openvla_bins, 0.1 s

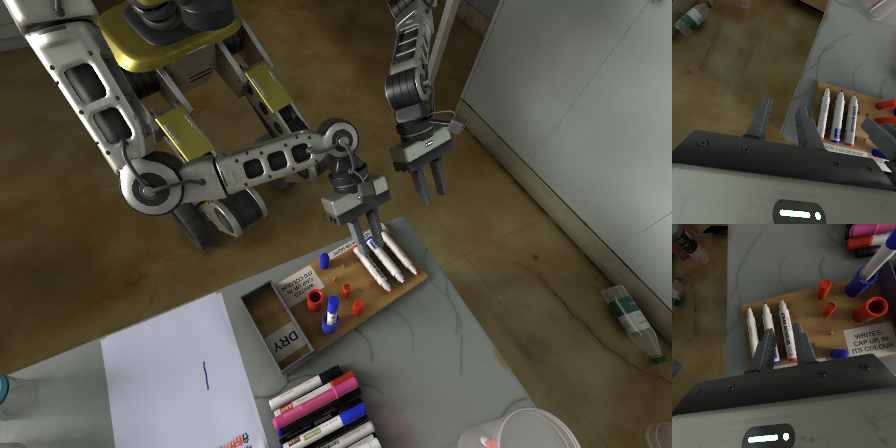R 65 38 670, 31 86 40, -83 45 -33, 25. L 195 -60 710, 34 85 39, -80 48 -35, 34. Base. Camera 670, 4 -53 -85

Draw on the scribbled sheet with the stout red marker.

129 132 131 128 128 128 58 128 128 128 128 128 128 79 128 128 128
